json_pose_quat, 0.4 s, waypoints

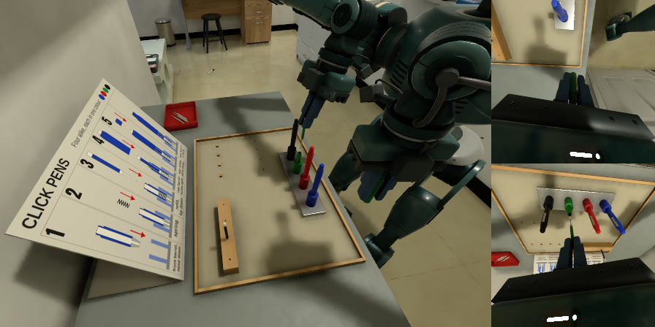R 399 -95 191, 34 -2 -94, 7 100 1, 5. L 451 120 199, 1 0 -100, -84 54 0, 14. Base. Camera 737 210 503, -34 -61 -72, -85 52 -3
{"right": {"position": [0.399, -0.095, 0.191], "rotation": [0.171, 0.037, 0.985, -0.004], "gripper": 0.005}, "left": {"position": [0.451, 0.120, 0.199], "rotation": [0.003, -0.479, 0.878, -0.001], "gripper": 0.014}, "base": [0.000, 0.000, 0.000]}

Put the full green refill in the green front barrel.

{"right": {"position": [0.398, -0.096, 0.148], "gripper": 0.000}, "left": {"gripper": 0.008}}
